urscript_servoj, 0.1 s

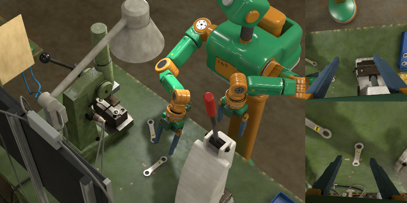R joints 69 5 -59 80 41 -98 60, 481 -13 973, 41 4 -91, 4 100 6, 65. L joints 145 37 -120 94 132 -96 47, 337 167 1133, 0 0 -100, 0 100 0, 80. Torso joints 823. Camera 1262 683 2582, -44 -43 -79, -69 73 -1
servoj([1.2069, 0.0920, -1.0280, 1.3950, 0.7194, -1.7178, 1.0506]) # right
rq_move(48) # right
servoj([2.5373, 0.6532, -2.0980, 1.6410, 2.2953, -1.6724, 0.8217]) # left
rq_move(0) # left
set_torso([0.823])

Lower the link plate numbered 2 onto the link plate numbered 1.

servoj([1.2525, -0.0132, -1.0788, 1.1984, 0.6435, -1.6452, 1.0283]) # right
servoj([2.5373, 0.6538, -2.0972, 1.6411, 2.2974, -1.6723, 0.8219]) # left
